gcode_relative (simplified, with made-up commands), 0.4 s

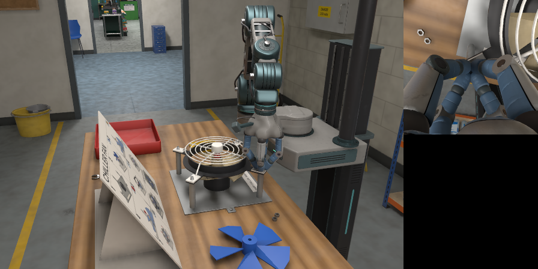R 324 301 119, 0 0 -100, -49 -87 0, 6, tips 0 -12 158, 12 0 158, 0 13 158, -12 0 158. Base. Camera 723 1159 597, -23 -90 -38, -97 25 -1

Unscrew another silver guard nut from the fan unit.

G91 G1 X-0.4 Y-0.3 Z11.6 A0.1 B-0.1 C-46.9 S2.5
M100 (thumb) 0.0 -1.0 0.1
M100 (index) 2.1 0.0 0.3
M100 (middle) 0.0 2.2 0.5
M100 (ring) -2.2 0.0 0.3
